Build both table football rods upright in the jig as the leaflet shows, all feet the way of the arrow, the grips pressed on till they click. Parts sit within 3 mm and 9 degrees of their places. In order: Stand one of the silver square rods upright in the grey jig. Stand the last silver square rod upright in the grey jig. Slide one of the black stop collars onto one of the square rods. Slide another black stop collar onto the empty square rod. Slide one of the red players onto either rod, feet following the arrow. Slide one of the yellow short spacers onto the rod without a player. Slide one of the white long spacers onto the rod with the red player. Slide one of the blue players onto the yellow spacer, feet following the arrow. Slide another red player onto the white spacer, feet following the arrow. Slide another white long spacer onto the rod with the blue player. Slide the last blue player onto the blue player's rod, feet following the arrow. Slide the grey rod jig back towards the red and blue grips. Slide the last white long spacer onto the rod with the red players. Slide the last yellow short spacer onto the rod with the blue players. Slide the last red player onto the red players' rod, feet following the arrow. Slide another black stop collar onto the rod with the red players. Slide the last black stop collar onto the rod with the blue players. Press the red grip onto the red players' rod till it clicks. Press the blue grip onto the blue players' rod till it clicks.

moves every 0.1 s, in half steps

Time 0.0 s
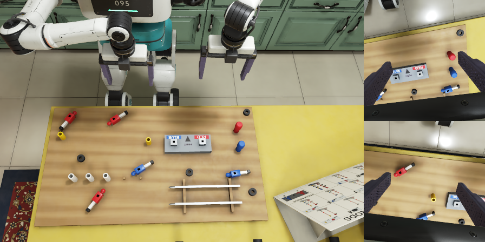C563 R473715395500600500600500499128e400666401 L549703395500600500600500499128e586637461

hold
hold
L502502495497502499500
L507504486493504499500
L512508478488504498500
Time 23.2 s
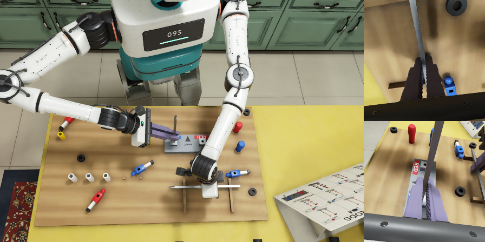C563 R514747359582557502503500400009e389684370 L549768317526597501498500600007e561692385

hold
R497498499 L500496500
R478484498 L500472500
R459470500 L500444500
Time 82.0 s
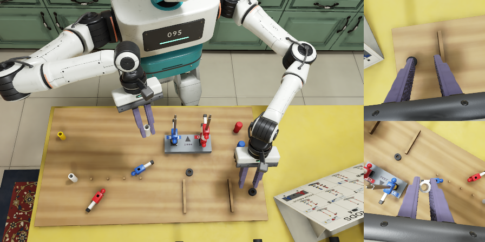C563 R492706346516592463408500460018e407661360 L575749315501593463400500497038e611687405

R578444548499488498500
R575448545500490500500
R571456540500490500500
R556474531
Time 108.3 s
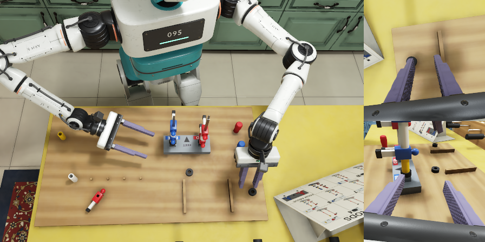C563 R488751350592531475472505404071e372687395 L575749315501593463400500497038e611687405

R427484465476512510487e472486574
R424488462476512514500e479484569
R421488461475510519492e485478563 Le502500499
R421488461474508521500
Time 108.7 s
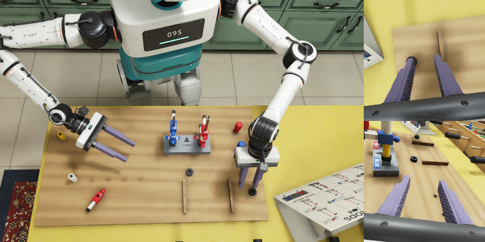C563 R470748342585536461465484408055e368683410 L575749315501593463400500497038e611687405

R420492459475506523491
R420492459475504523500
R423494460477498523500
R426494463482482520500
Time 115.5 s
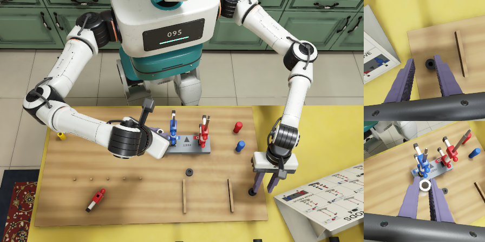C563 R503701343526586543585500448018e426672349 L587750311498594465400499503038e612687406

R592468544505480496500
R593472546507480495500
R592478549508482494500
R589482548508482494500
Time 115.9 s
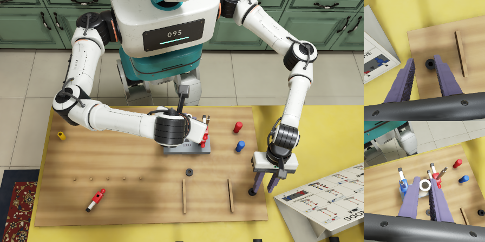C563 R524695354521583551592501461018e447669348 L587749311498594465400499503038e612687406

R581488544508482494500
R562502535509486496500
R542514524507492497500
R520520511
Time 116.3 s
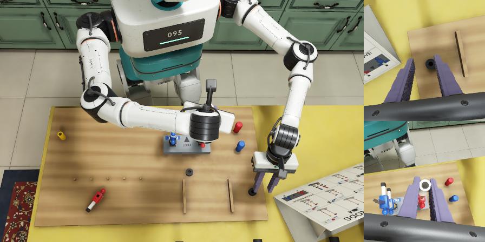C563 R537694361517579558596501471018e462669350 L587750311498594465400499503038e612687406

R506524504
R499524498
R499520498
R500512500
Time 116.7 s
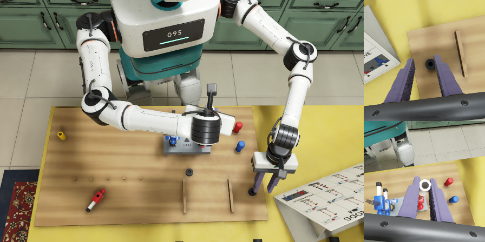C563 R539700362518579559596500471018e461672349 L587750311498594465400499503038e612688406

hold
hold
hold
R500516500
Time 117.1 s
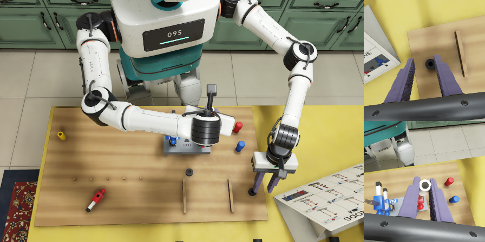C563 R539701362518579559596500471018e461673349 L587750311498594465400499503038e612688406

R500534500
R499556498
R499572498
R500584500e489540494
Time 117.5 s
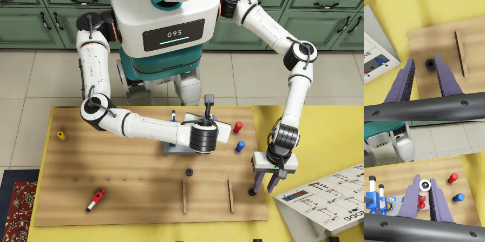C563 R539714362518579559596500471018e459679348 L587750311498594465400499503038e612688406

R500586500e487536495
R500568500500500500500
R500542500500500500519
R500518500
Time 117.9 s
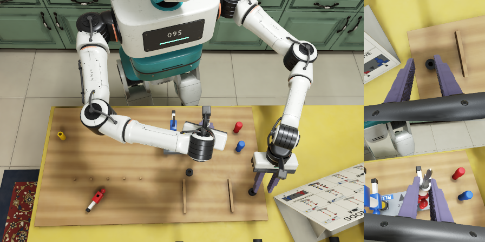C563 R539727362517579559596500472018e457686347 L587750311498594465400499503038e612688406

hold
hold
hold
hold
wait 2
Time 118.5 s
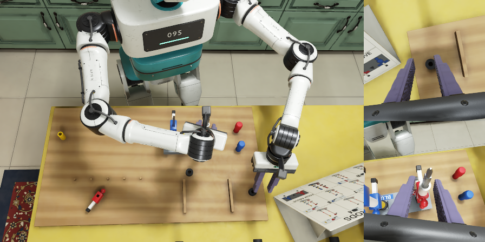C563 R539727362517579559596500472037e457686347 L587750311498594465400499503038e612688406

R495476483 L494504502496500500516
R490452465500500500510 L487508505491500499500
R487442458 L487516505491500499500
R482444456 L491526504494498500504
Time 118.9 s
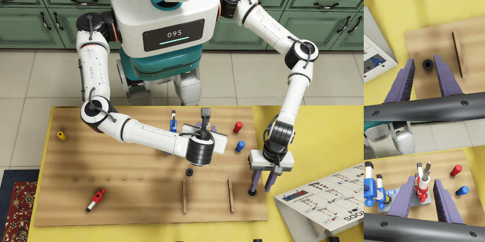C563 R537719356518579559596500472045e459681348 L585751312499592461400500503042e614689408

R465464458498500501500 L494542502
R447488466496502502500 L498552501
R422510467494502502500 L499548498
R402522467494502502500e409494494 L498540501
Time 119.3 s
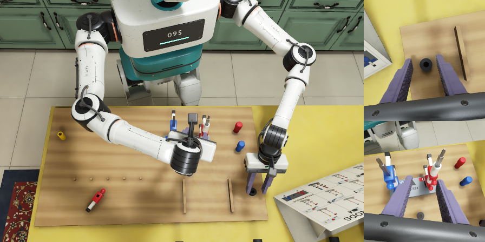C563 R525715347517580557596500471047e451679347 L584761312499592460400500502042e614694408

R395528472494502502500e397496501 L500522500
R394528479494502502500e399506507
R393532488494500502500 L500498500
R393532492494500502500
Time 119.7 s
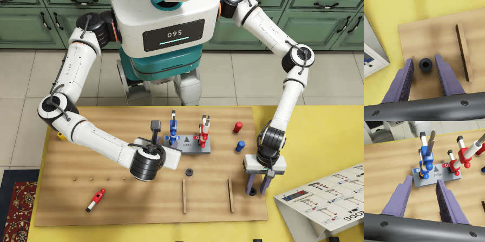C563 R505720343518583553595500469047e429680348 L584764312499591460400500502042e614695409

R393530497494500502500
R393530503495500504500
R394528509495498504500
R392528512494498502500
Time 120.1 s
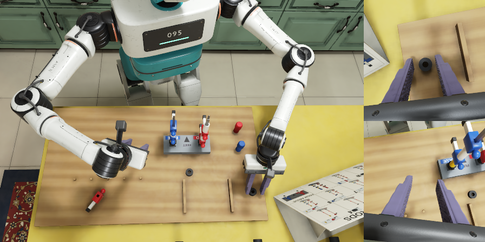C563 R478728343516586549595500469047e408683355 L584764312499592460400500502042e614695409

R395528517494498502500e415502552
R394528522495498504500
R396528526495498504500
R395528528 L500502500
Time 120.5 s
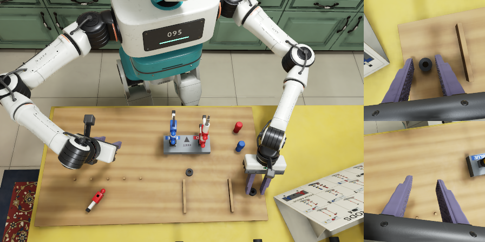C563 R455734348515588545595500470047e390684368 L584764312499592460400500502042e614695409

R396526532496498502500
R399526533494498502500
R400528535
R399530539497498503500
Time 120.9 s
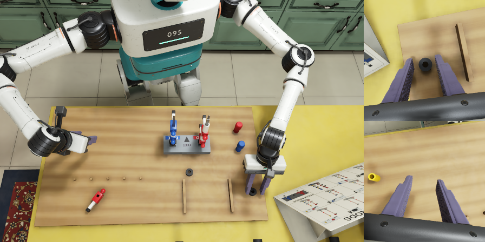C563 R433740355514590542596499471047e377684386 L584764312499592460400500502042e614695409

R402534540497498503500
R404536540496498502500
R411542537496500502500
R422546532497500503488
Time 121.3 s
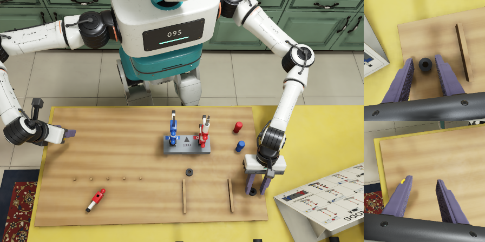C563 R414747363513591540596499472047e369682404 L584764312499592460400500502042e614695409

R448548521
R474546511
R491528504
R498510501
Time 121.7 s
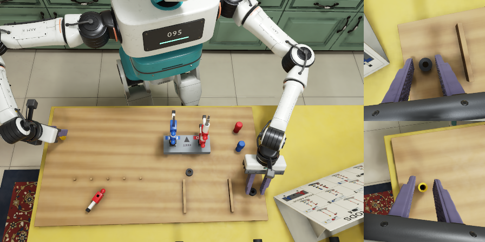C563 R404758367512591539596500472035e368680409 L584764312499592460400500502042e614695409

hold
hold
hold
hold
R500524500 L500516500
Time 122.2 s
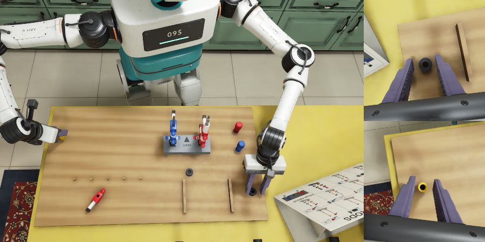C563 R404758367511591539596500472035e368680409 L584764312499591460400500502042e614695409

R500546500 L498528501
R500548500 L498522501
R499536498
R500520500
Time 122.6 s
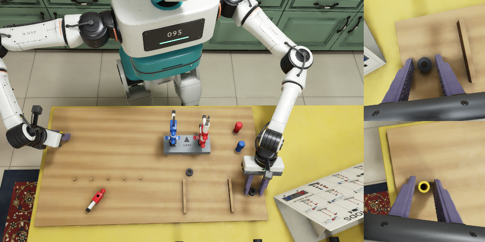C563 R404767367511591539596500472035e369681406 L584768312499592460400500502042e613697408

R500506500
hold
R500500500500500500466 L502500499500500500460
L500500500500500500460
L500500500500500500460
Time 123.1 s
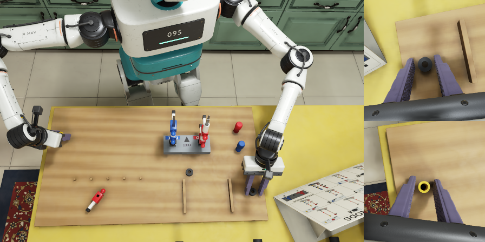C563 R404768367511591539596500472035e369681406 L584768312499592460400500502028e613697408

L500500500500500500472
hold
hold
R500496500 L500496500
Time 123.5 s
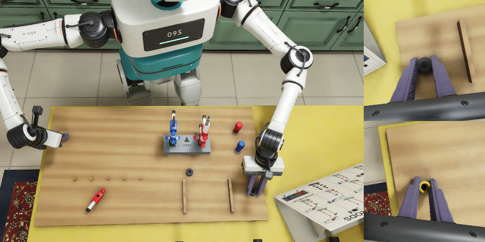C563 R404768367511591539596500472018e369681406 L584768312499592460400500502027e613697408

R500470500 L500470500
R500444500 L500444500
R498432501 L500432500
R500436500e496502512 L500436500
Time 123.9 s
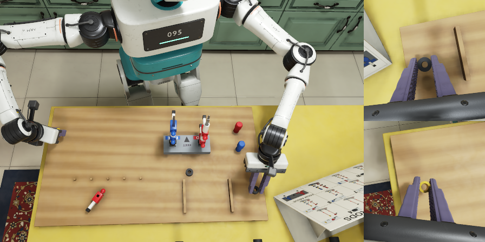C563 R404758367511592539596500472018e368680409 L584758312499591460400500502027e614692409

R500462500e498508505 L500460500
R500488500e499504503
hold
hold
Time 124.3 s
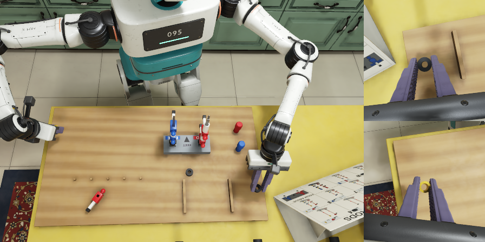C563 R404753367511591539596500472018e368681410 L584753312499592460400500502027e614690409

R525486498500498500500
R552470496
R575458493498496501500
R588450492
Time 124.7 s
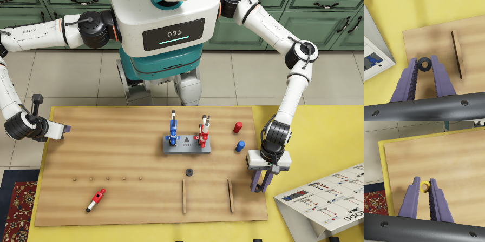C563 R414747366510592538596500473018e369681405 L584753312499592460400500502027e614690409

R595448493
R596448493
R597448495
R597446495503500497500
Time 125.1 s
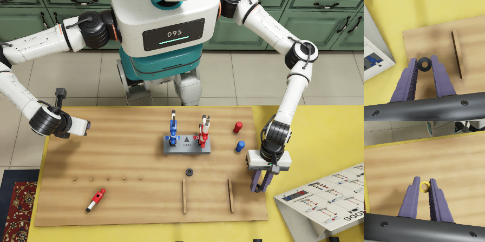C563 R435735365510592538597501474018e374683390 L584753312499592460400500502027e614690408

R597448495
R597448495
R597448495
R597446495e566482429
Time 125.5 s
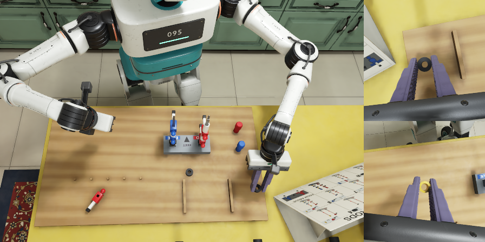C563 R456724363510591539597500474018e387683372 L584753312499592460400500502027e614690408

R597448495500502500500e568472435
R597448495e576474438
R597448495501502497500e581474445
R595448495
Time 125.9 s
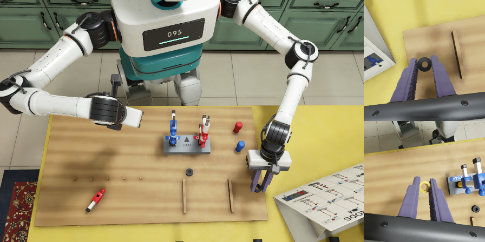C563 R478712362511591540596501473018e404677358 L584753312499592460400500502027e614690409

R595448495e584458463
R597450495e588444472
R595454495497502499500e587452479
R591460495e585464485
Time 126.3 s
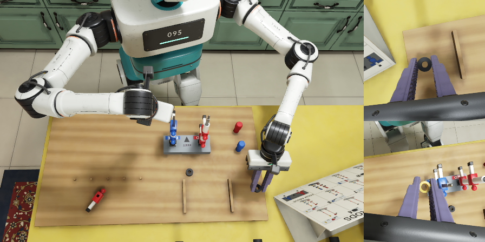C563 R499701361511591540596501473018e424667351 L584753312499592460400500502027e614690409

R572476496499502498500
R550494497
R526510496
R508520499
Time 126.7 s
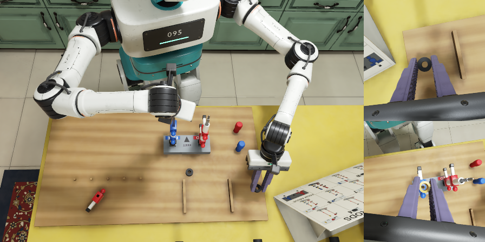C563 R511699360511591539596500472018e435664350 L584753312499592460400500502027e614690409

R500524500
R498522501
R498514501
hold
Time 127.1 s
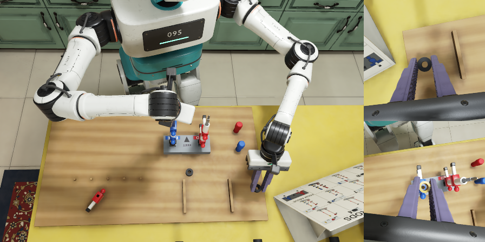C563 R511703360512591539596500472018e434666349 L584753312499592460400500502027e614690409

hold
hold
R500512500
R500526500
R500538500
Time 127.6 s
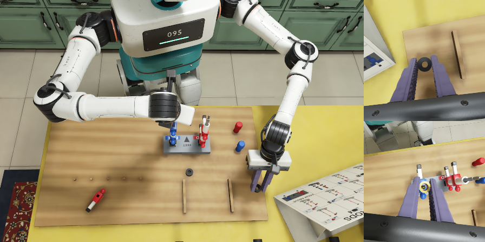C563 R511706360512591539596500472018e433668349 L584753312499592460400500502027e614690409

R500544500
R499552498
R500554500
R500542500
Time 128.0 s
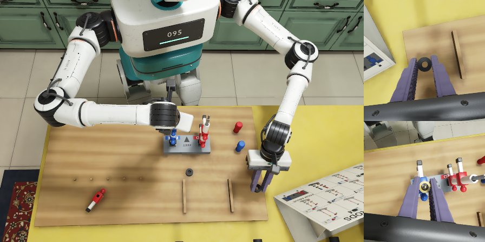C563 R511715360511591539596500472018e431674348 L584753312499592460400500502027e614690409

R500524500500500500519e494504500
R500510500
R502502499
hold
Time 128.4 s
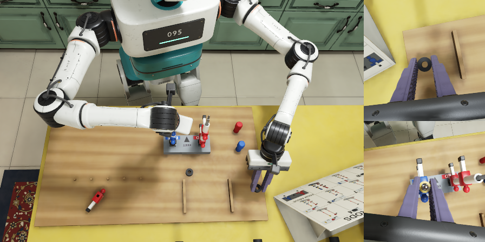C563 R511720360512591539596500472018e431674348 L584753312499592460400500502027e614690409

hold
hold
hold
hold
R495474489
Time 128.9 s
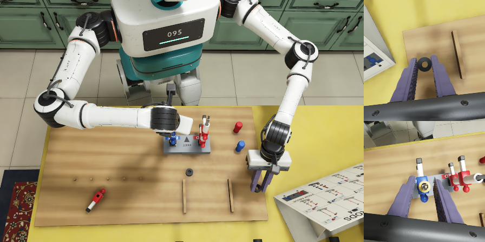C563 R511719360511591539596500472037e431674348 L584753312499592460400500502027e614690409

R493448477
R492430471
R490424470500500500512
R486444471498500501500
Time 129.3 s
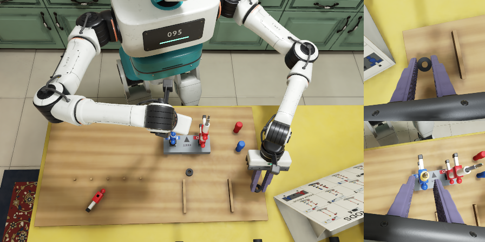C563 R508704353512591539596500472037e433668349 L584753312499592460400500502027e614690409

R479472476e492472508
R463506472496502502500e468480511
R445530466493504503500e450502510
R432546457491506504500e441520509
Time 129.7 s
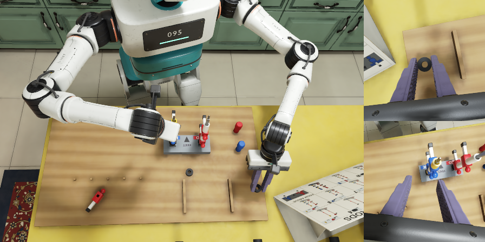C563 R499707347511593535595500470049e427665351 L584753312499592460400499502027e614690409

R425554449491508504500e436524513
R421558444491510504500e438524517
R422556441489510505500
R424556442489510505500
